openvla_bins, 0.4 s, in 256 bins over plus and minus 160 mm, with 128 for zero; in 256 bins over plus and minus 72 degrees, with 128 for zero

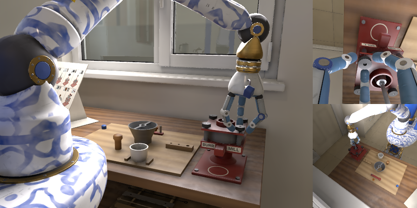R 228 59 700, -3 96 28, -72 -22 66, 33, tips 0 -25 147, 21 12 147, -21 12 146. Camera 352, 0 -97 -23

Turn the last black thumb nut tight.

128 129 128 123 106 120 37 128 134 128 123 125 128 132 126 128
